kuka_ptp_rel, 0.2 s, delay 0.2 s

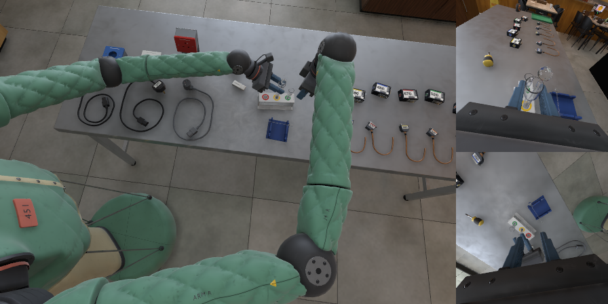R joints 84 30 -80 75 -93 91 114, 950 -148 278, -2 11 -99, -94 -34 -2, 34. L joints 47 20 -49 79 -121 41 -15, 991 -42 125, 56 -67 -49, -77 -64 0, 28. Torso joints 752. Camera 474 -334 995, 20 23 -95, 79 -61 2

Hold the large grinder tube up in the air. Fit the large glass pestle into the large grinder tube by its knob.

L: PTP_REL {A1 -0.14, A2 -0.05, A3 -0.13, A4 -0.49, A5 0.76, A6 -0.38, A7 -0.86}
L: GRIP(24.2)
